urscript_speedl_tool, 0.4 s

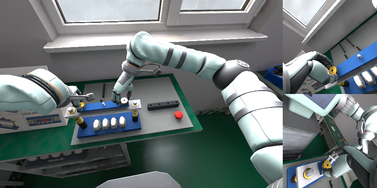R -59 345 265, 0 100 0, -72 0 -69, 22, tips 13 22 105, 20 56 105, 6 57 106. L -222 345 239, 0 100 0, 40 0 -91, 22, tips 13 -22 104, 20 -56 105, 5 -56 105. Base. Head -9 41. Camera 550, 2 76 65, 100 -2 0

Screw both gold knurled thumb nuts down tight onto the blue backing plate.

speedl(in_tool([-0.002, -0.001, -0.001, 0.02, -0.01, 1.57]), a=5) # right
rq_move(239) # right
set_thumb([0.001, 0.012, -0.004]) # right
set_index([0.000, -0.005, -0.003]) # right
set_middle([-0.002, -0.010, -0.004]) # right
speedl(in_tool([-0.001, 0.002, 0.002, -0.02, 0.00, 1.62]), a=5) # left
rq_move(239) # left
set_thumb([0.001, -0.025, -0.007]) # left
set_index([-0.002, 0.010, -0.005]) # left
set_middle([0.000, 0.018, -0.004]) # left
set_base([0.000, 0.000, 0.000])
set_head([0.00, 0.00])
